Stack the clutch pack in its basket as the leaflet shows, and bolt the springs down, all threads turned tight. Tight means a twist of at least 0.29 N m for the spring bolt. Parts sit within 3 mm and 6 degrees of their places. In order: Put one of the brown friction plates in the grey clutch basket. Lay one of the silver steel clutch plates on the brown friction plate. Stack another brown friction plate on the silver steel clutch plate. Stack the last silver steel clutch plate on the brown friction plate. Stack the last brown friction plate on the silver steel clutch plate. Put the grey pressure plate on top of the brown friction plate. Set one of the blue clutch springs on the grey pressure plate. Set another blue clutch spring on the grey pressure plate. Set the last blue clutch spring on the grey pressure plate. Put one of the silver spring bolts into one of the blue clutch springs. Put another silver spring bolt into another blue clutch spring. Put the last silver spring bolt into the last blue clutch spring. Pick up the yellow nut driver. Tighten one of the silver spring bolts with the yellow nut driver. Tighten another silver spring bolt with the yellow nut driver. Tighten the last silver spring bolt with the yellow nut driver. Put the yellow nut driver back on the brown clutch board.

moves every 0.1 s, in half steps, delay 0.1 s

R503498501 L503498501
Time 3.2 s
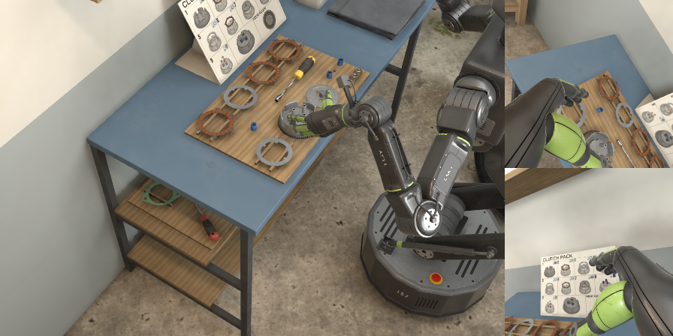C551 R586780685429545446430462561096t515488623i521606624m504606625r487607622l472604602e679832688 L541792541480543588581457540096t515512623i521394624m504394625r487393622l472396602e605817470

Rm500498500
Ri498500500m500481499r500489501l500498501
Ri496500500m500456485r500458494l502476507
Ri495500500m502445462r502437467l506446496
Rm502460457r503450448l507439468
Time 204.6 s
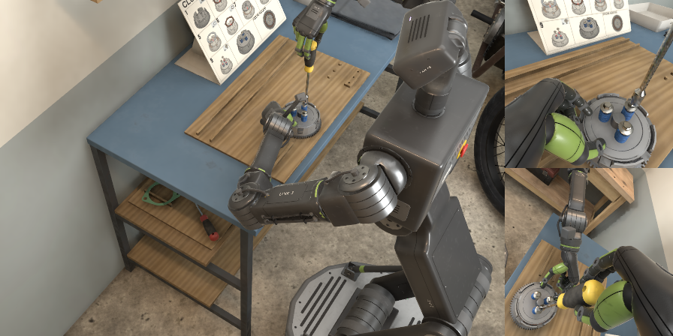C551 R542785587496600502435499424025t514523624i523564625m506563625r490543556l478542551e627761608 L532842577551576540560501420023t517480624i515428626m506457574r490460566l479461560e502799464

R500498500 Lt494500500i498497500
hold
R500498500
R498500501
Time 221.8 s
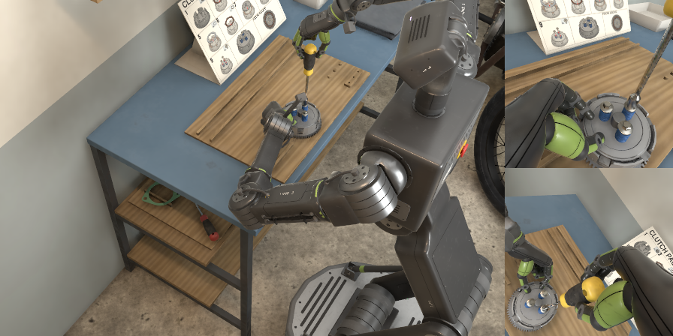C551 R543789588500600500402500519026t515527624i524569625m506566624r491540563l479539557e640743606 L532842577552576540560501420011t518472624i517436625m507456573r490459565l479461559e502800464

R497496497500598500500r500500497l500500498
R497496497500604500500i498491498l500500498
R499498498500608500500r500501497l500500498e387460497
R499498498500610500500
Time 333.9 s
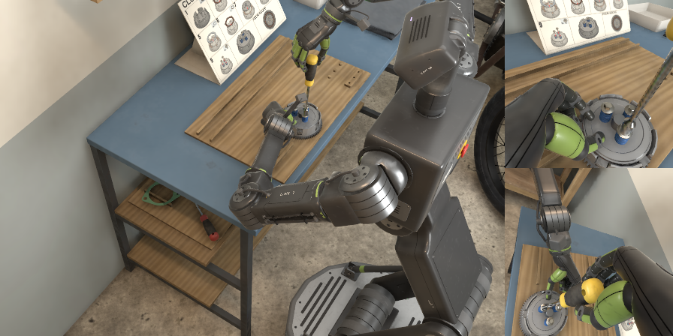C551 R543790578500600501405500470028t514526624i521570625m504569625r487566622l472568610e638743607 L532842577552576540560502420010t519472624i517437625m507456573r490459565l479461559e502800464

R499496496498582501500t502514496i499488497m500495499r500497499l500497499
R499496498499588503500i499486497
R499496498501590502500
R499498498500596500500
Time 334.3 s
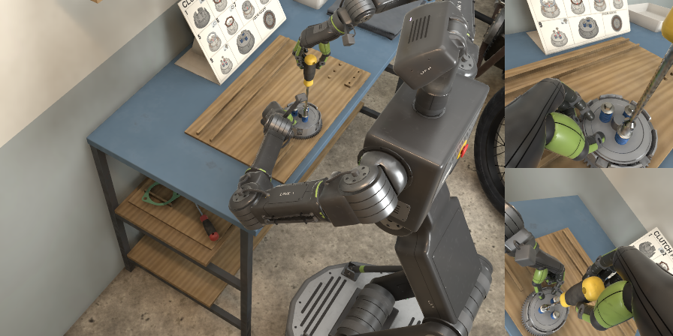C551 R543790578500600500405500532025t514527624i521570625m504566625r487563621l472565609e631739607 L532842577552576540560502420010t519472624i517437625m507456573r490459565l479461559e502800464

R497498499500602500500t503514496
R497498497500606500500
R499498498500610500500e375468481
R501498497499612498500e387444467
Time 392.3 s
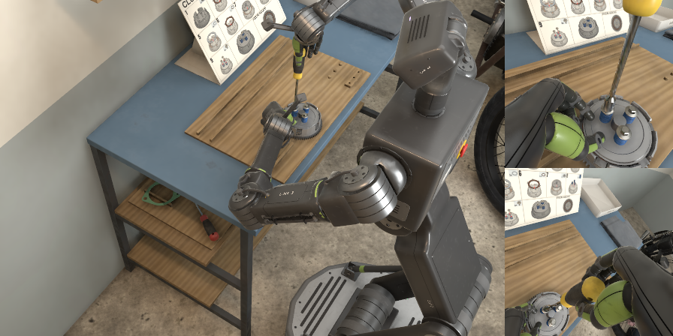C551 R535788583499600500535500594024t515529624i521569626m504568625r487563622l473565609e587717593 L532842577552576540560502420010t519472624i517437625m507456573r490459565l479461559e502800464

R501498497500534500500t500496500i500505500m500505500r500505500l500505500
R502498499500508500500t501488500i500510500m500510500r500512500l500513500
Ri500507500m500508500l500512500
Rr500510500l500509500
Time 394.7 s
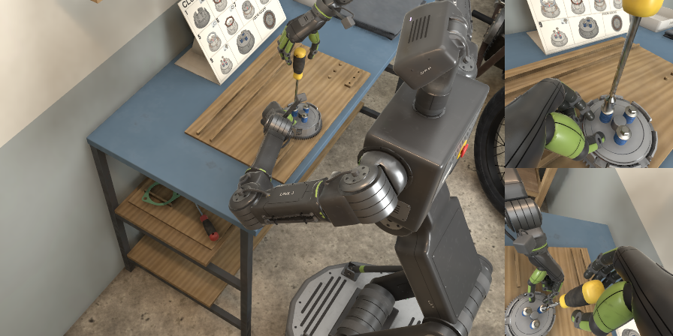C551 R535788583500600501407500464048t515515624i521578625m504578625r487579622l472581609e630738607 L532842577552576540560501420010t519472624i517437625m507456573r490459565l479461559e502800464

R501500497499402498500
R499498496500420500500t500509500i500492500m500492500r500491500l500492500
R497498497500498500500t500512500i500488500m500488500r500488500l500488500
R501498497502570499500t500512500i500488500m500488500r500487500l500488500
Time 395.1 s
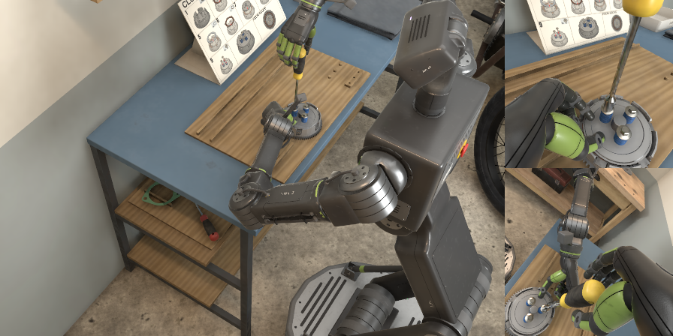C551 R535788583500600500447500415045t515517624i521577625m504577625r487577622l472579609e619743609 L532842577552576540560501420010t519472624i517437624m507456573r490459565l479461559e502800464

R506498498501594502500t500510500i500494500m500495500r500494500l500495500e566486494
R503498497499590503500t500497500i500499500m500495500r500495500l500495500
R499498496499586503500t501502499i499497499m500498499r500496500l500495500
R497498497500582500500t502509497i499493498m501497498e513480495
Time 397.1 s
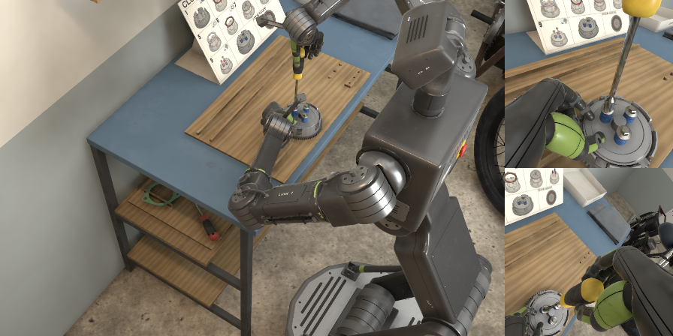C551 R535789583500600500512500599036t514522624i522573626m504572625r487568622l472569609e596719598 L532842577552576540560502420010t519472624i517437625m507456573r490459565l479461559e502800464

R501498497502390499500r500508500l501509499
R499498498500390500500t500499500m500501500l501505499
R499498498499392498500i500499500e608542526
R502498499502396499500
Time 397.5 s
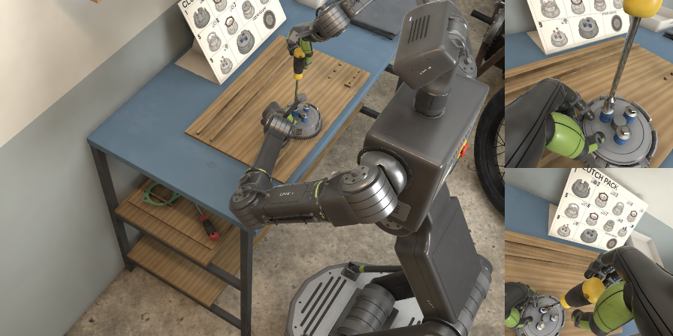C551 R535788583500600500435500576048t515515624i521579625m504578625r487578622l473581609e618726605 L532842577552576540560502420010t519472624i517437625m507456573r490459565l479461559e502800464

R500498500500404500500
R500498500500412500500e561532505
R497498499498418501500
R497496499498422501500
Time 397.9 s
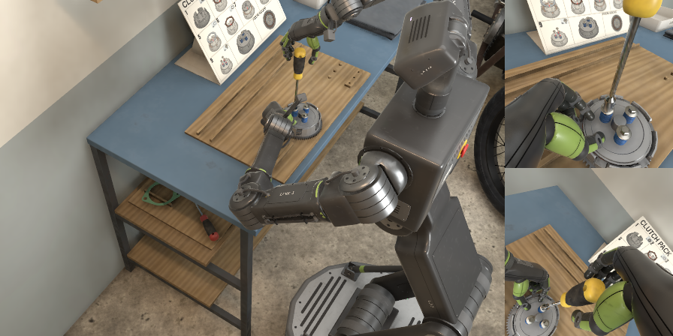C551 R535788583501600501401500516048t515515624i521578625m504578625r487578622l473581609e631733606 L532842577552576540560501420010t519472624i517437625m507456573r490459565l479461559e502800464

R500498500500424500500
R500498500500422500500e490532508
R499498498500416500500e472546512
R499500498500412500500e455546511
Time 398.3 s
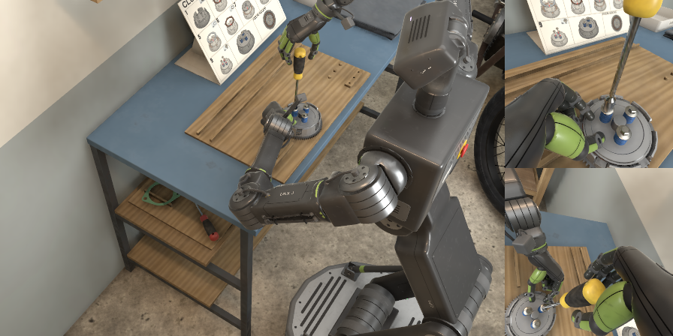C551 R535788583500600501409501459048t515515624i521578625m504578625r487578622l473581609e629740608 L532842577552576540560502420010t519472624i517437625m507456573r490459565l479461559e502800464

R500500500500404500500
R499498498500414500500t500507500i500493500m500493500r500492500l500492500
R499498496500488500500t500512500i500488500m500488500r500487500l500487500
R501500497500566500500t500512500i500489500m500488500r500487500l500488500
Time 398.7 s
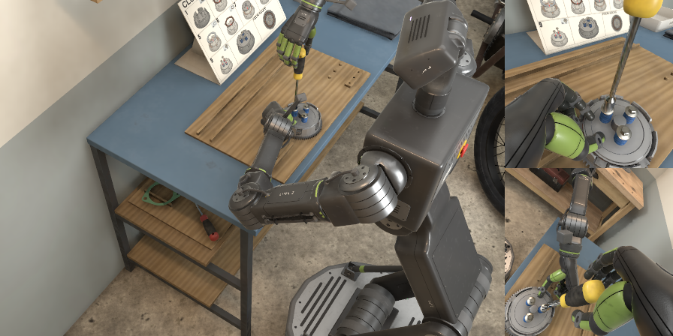C551 R535788583500600500448500415041t515519624i521574625m504575625r487574622l473576609e620744609 L532842577552576540560501420010t519472624i517438624m507456573r490459565l479461559e502800464

R504496499501594502500t500510500i500490500r501494499l500495500
R503496497501592502500t501499500i500501500m500499500r501496500l500496500e549486494
R499498496501586502500t501506498i500498499m500499499r500498500
R497498497499584503500t502513496i500495498m500497498
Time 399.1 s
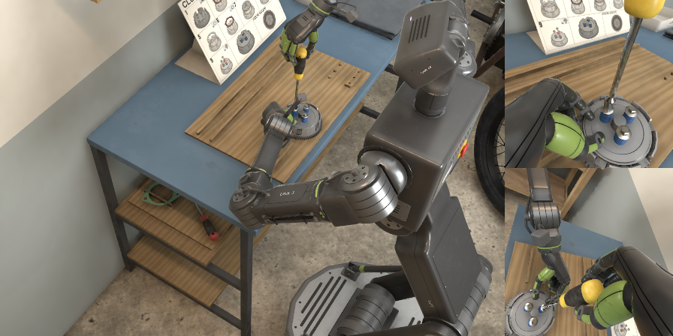C551 R536788583500600501407501464029t514524625i521568626m504567626r488564622l472567609e631742608 L532842577552576540560502420010t519472624i517437625m507456573r490459565l479461559e502800464

R497498497499582503500t502517495i499491498m500496498
R499496498498584501500t502515496m500495498
R499496498500588500500t502515496i499489497m501494498r500498500l500498500
R499496496500592500500
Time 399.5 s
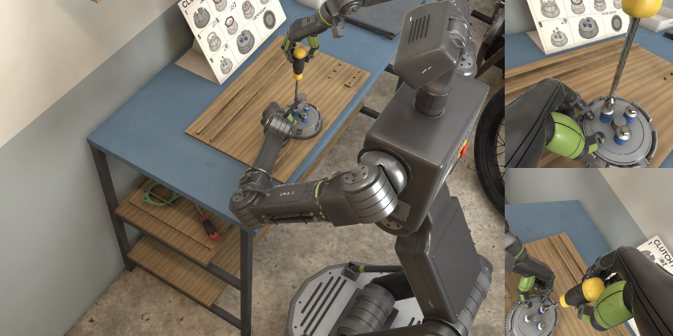C551 R535789583500600500403500525026t515527624i521569625m503567625r487563622l472565609e628739608 L532842577552576540560501420010t519472624i517437624m507456573r490459565l479461559e502800464

R499496496500602500500
R499496498500610500500e395464490
R499496498500612500500
R499498498500612500500e388458469
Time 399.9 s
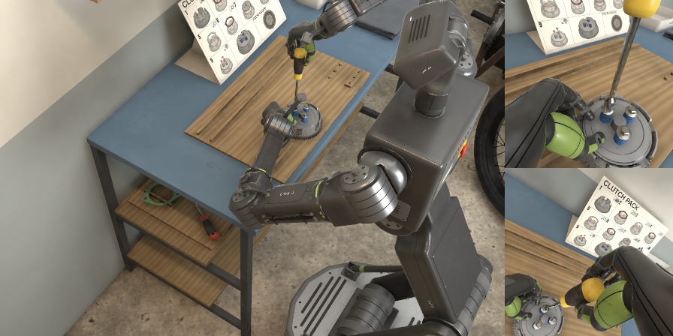C551 R535789583499600500448500585026t515527624i521568625m504567625r487561622l472563609e608733606 L532842577552576540560501420010t519472624i517437624m507456573r490459565l479461559e502800464

R499498496500610500500e398436455
R501498497499612498500t501509498i500494499m500497499e407418439
R501498497499612498500t500502500i500499500m500499500e420420432
R502496499499596498500t500498500i500502500m500502500r500502500l500502500e440454449
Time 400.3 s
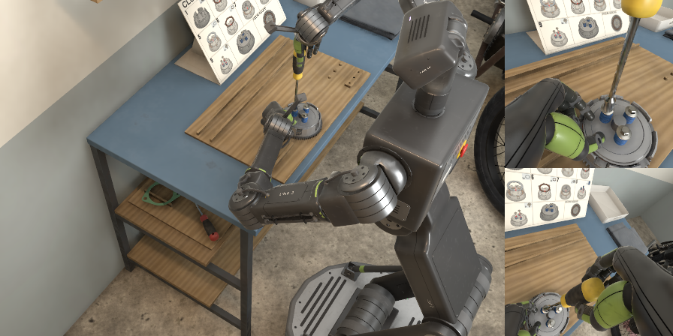C551 R535789583499600500527500596026t515526624i521568625m504567625r487561622l472563609e588718595 L532842577552576540560501420010t519472624i517437624m507456573r490459565l479461559e502800464

R501496497499552498500t500496500i500504500m500504500r500504500l500504500
R502498499499516498500t500493500i500508500m500509500r500512500l500511500
R502498499500502500500t501491500i500509500m500510500r500511500l500513500
Ri500506500m500507500r500510500l500512500
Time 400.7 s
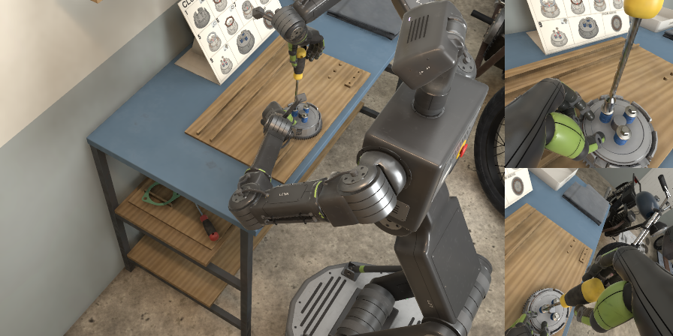C551 R535788583500600501558500582035t514522624i521573625m504572625r487566622l472568609e585716592 L532842577552576540560502420010t519472624i517437625m507456573r490459565l479461559e502800464

Rm500502500r500508500l500507500
Rt500499500r500505500
hold
R502500499500482500500
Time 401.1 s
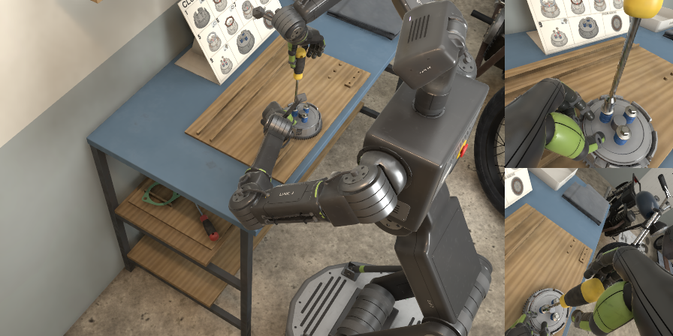C551 R535788583500600501558500582048t515515624i522579625m504578625r487578622l472580609e585716592 L532842577552576540560502420010t519472624i517437625m507456573r490459565l479461559e502800464

R502500499500440500500
R502498499500406500500e556492521
R501496497502392499500
R501496497502390499500
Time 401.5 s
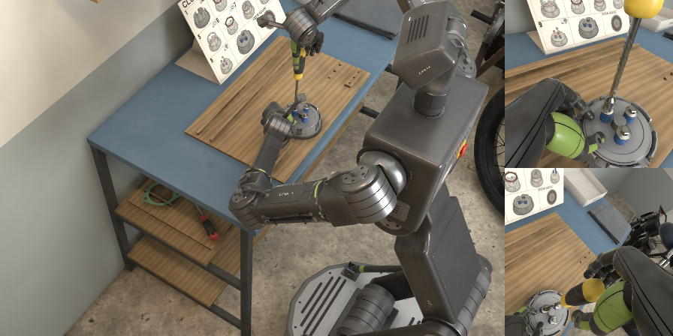C551 R535789583500600500512500599048t515515624i522579625m504578625r487579622l472581609e595716596 L532842577552576540560502420010t519472624i517437625m507456573r490459565l479461559e502800464

R500498500500390500500e602522539
R500498500500390500500
R502498499502392499500
R502498499502396499500e600548521
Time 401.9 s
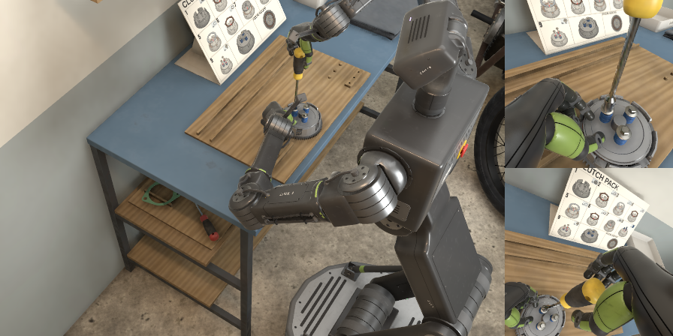C551 R535788583500600500435500576048t515515624i521579625m504578625r487579622l472581609e618723604 L532842577552576540560502420010t519472624i517437625m507456573r490459565l479461559e502800464

R500498500500406500500
R499498498500416500500
R499500498500420500500
R498498501500422500500
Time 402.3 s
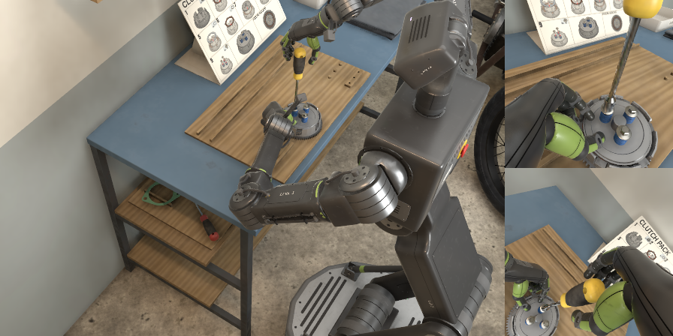C551 R535788583500600501403500525048t515515624i521579625m504578625r487579622l472581609e629729605 L532842577552576540560501420010t519472624i517437625m507456573r490459565l479461559e502800464

R498498501498424501500e506530506
R500498500500422500500e493544511
R500498500500418500500e475552513
R500500500499414498500e458550512
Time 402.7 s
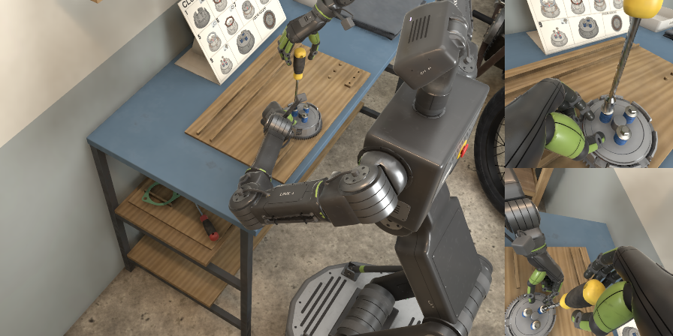C551 R535788583500600501408500460048t515515624i521579625m504578625r487579622l472581609e629739608 L532842577552576540560502420010t519472624i517437625m507456573r490459565l479461559e502800464

R499500498501404497500
R499498496502408499500t500506500i500494500m500494500r500494500l500494500
R499498496501482502500t500512500i500488500m500488500r500488500l500488500
R501500497500562500500t500512500i500488500m500488500r500488500l500488500
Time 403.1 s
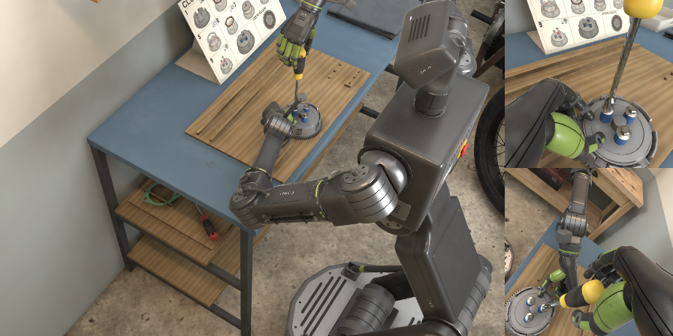C551 R535788583500600501447500416046t515516624i521578625m504577625r487578622l472579609e619744609 L532842577552576540560501420010t519472624i517437624m507456573r490459565l479461559e502800464

R504498499501592502500t500510500i499489500m500490500l500490500
R503496497499590503500t500497500i499500500r500494500
R499496498499586503500t501504499i499496499m500500499r500495500l500496500
R497498497501584502500t502513497i500494498m500500499
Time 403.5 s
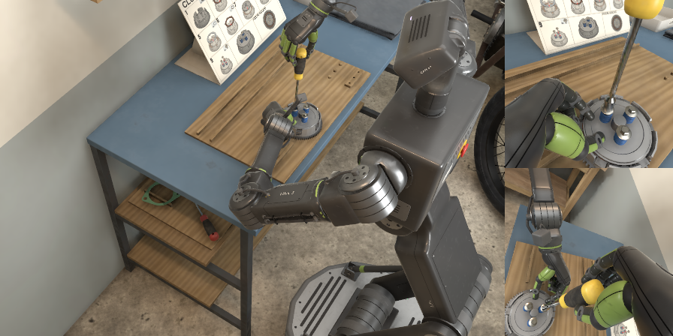C551 R536789583500600500407500462029t514522625i521568626m504564626r487564622l472565609e631743608 L532842577552576540560502420010t519472624i517437625m507456573r490459565l479461559e502800464

R499498496500584500500t503520495i500491497m500499498
R501498497498584501500t503517495m500496498
R499498498499588503500t503516496i499487497m500494498r500498500l500498500
R499496498501592502500t502515496
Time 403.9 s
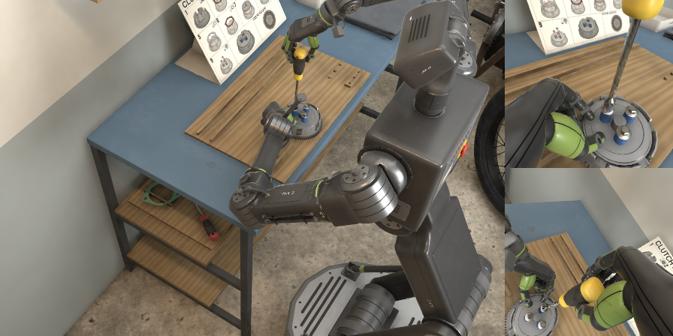C551 R535789583500600500403500524025t514527624i521569626m504566625r487561622l472563609e628741608 L532842577552576540560502420010t519472624i517437624m507456573r490459565l479461559e502800464

R497496497500600500500e415468498
R497498497500608500500m501495499
R499498498500612500500
R499498498500612500500e387464473
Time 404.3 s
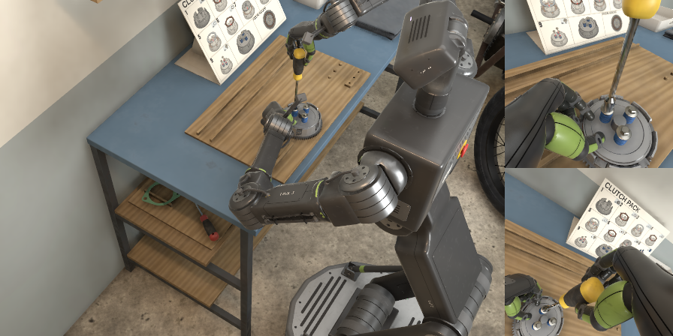C551 R535789583499600500445499584025t514526624i521569626m504565625r487560622l472561609e608735607 L532842577552576540560501420010t519472624i517437624m507456573r490459565l479461559e502800464

R501500496499612498500e397436457
R501498497499610498500t502511498i500492498m500497499e408418443
R502498499499612498500t500503500i500498500m500499500e422426438
R502498499499586498500t500499500i500502500m500502500r500502500l500502500
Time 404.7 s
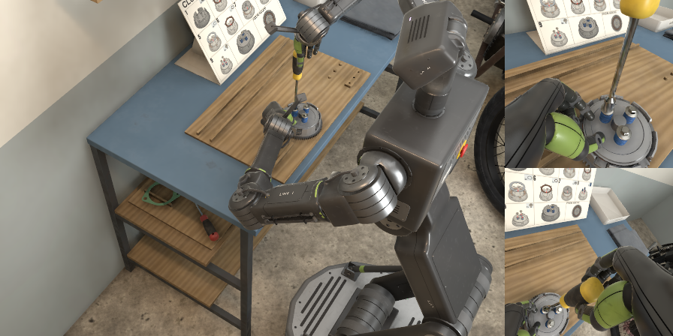C551 R535789583499600501525500597026t514526624i522568626m504565625r487560622l472561609e589720596 L532842577552576540560501420010t519472624i517437625m507456573r490459565l479461559e502800464

R501498497499502498500t500497500i500504500m500504500r500504500l500504500e495488491
R502500499499426498500t501494500i500507500m500508500r500509500l500508500e541492515
R504498499500394500500t501489500i499510499m500512500r500513500l500515500
R504498499500388500500t501493500i499506499l500515500
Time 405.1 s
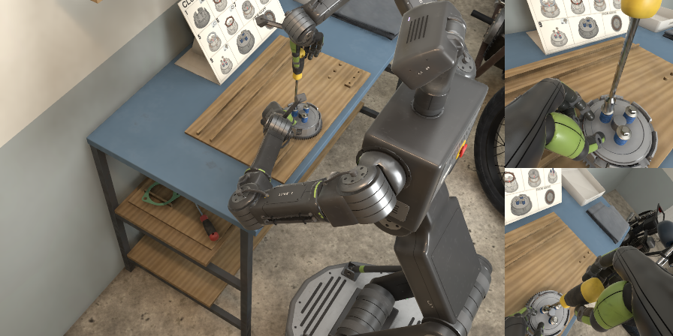C551 R535789583500600500514500599037t514521624i522574626m504571625r487566622l472568609e595719598 L532842577552576540560501420010t519472624i517437625m507456573r490459565l479461559e502800464

R502498499502390499500m500505500r500510500e598518534
R499498498502390499500
R499498498501392497500l501501500
R501498497500396500500e601544518
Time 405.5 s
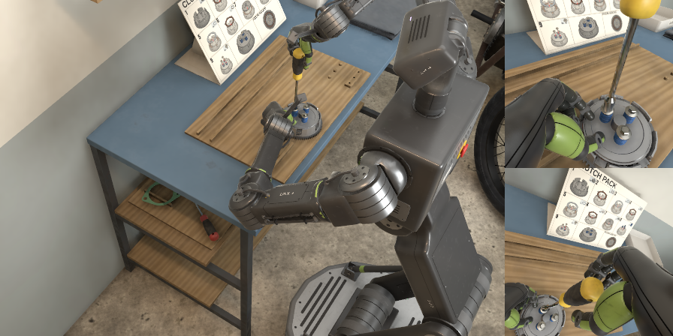C551 R535789583500600500436500577048t515515624i521579625m504578625r487578622l472581609e617725605 L532842577552576540560502420010t519472624i517437625m507456573r490459565l479461559e502800464

R502498499500406500500
R500496500500414500500
R497498499500418500500
R497498499498422501500
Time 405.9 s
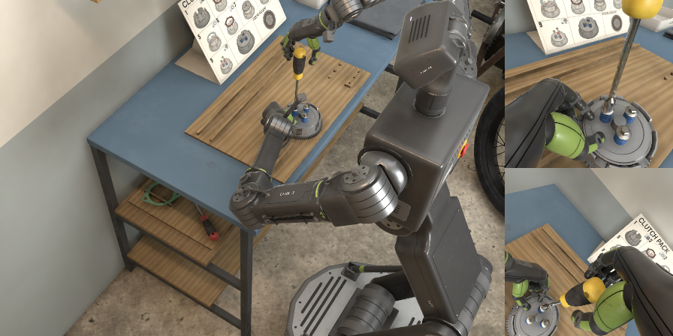C551 R535789583501600501402500519048t515515624i521579625m504578625r487578622l473581609e630732606 L532842577552576540560501420010t519472624i517437625m507456573r490459565l479461559e502800464

R498498501498424501500
R500498500500422500500e494536508
R500498500500418500500e479548512
R500500500500414500500e462548511
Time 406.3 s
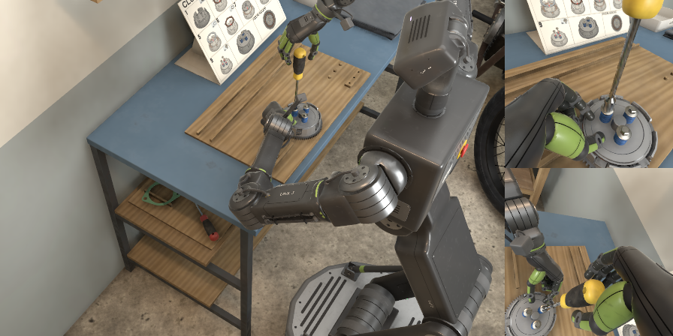C551 R535789583500600501408500461048t515515624i521579625m504578625r487578622l473581609e629740608 L532842577552576540560502420010t519472624i517437625m507456573r490459565l479461559e502800464

R499500498502406499500e439536508
R499498496502404499500t500505500i500496500m500495500r500495500l500497500
R499498496500472500500t500512500i500488500m500488500r500488500l500489500
R499498498500556500500t500512500m500488500r500487500
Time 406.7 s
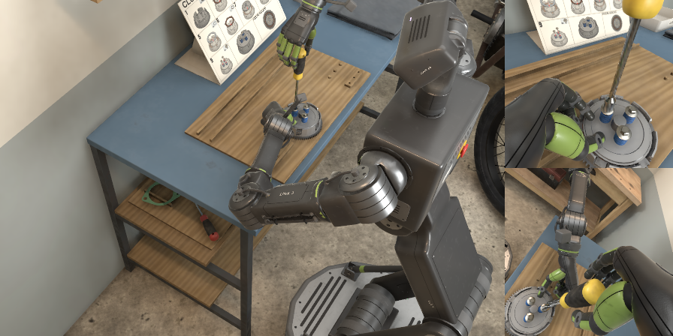C551 R535789583500600501446500416047t515516624i521578625m504577625r487577622l473580609e619745609 L532842577552576540560501420010t519472624i517437625m507456573r490459565l479461559e502800464

R504498499500592500500t500511500i500488500m500489500r500492500l500490500
R503496497499590503500t500498500i500501500r500494500l500495500
R501498497499586503500t501505498i500498499m500499499l500495500
R499498496501584502500t502513496i500496498m500499498e520484495
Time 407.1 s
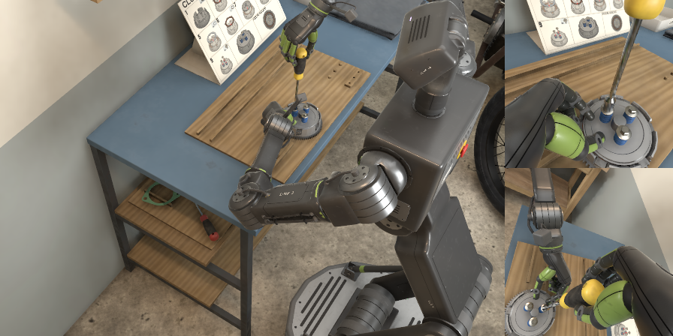C551 R535789583500600500408500461029t514522625i521569626m504565626r487564622l473567610e631744608 L532842577552576540560502420010t519472624i517437625m507456573r490459565l479461559e502800464

R497498497501584502500t502519495i500491498m500498498
R499496496499584503500t502516496
R499496498498586501500i499489498m500495499l500499500
R499496498500590500500
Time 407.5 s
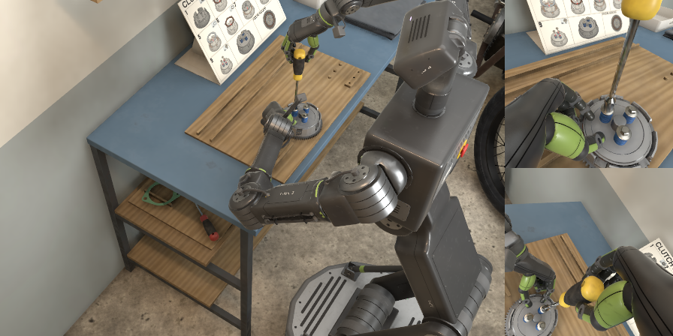C551 R535789583500600500402500522025t514528624i521569625m504566625r487562622l473565610e628741608 L532842577552576540560501420010t519472624i517437625m507456573r490459565l479461559e502800464

R497498499500600500500i499488497r500499500l500499500
R497498499500608500500t503515496
R499498498500612500500e384468483
R501498496500612500500e387460473
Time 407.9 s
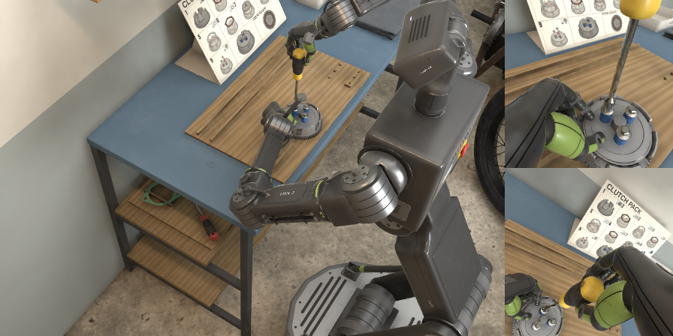C551 R535789583499600500436500577025t514527624i521569626m503565625r487561622l472564610e615738608 L532842577552576540560501420010t519472624i517437624m507456573r490459565l479461559e502800464

R501498496499612498500e394434456
R501498497499612498500t502511498i500492498m501497499e406414441
R502498499499612498500t501503500i500498500m500499500e420412432
R502498499499602498500t500499500i500501500m500501500r500501500l500501500e436428435
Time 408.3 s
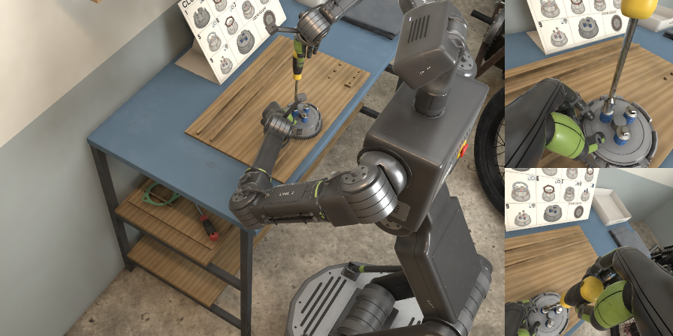C551 R535789583499600501523500597025t514527624i521569625m504565625r487561622l472564610e589720596 L532842577552576540560501420010t519472624i517437625m507456573r490459565l479461559e502800464

R502498499499562498500t500497500i500504500m500504500r500504500l500504500
Rt500495500i500506500m500507500r500507500l500507500e486486484
R502498499t501489500i500511500m500512500r500516500l500513500
R501496497500500500500t501492500i500506500l500513500
